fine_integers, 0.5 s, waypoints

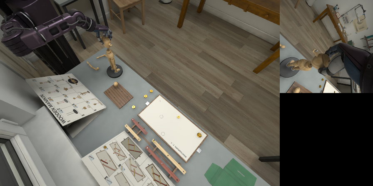R 518 37 1028, 25 -8 -97, 30 96 0, 37, tips 13 12 104, 20 62 106, 6 62 106, -8 36 47, -18 35 43. Base. Camera 1005 -443 1606, -23 40 -89, 89 46 -2
51754,3724,102832,4300,28472,-569,3718,1313,1236,10432,1980,6219,10553,559,6209,10599,-828,3634,4724,-1840,3497,4285,0,0,0

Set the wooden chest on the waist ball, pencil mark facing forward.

51711,3685,102606,4309,28471,-484,2262,1389,2879,10197,1900,5387,10344,502,5461,10348,-841,3564,4690,-1802,3461,4319,15,-8,4
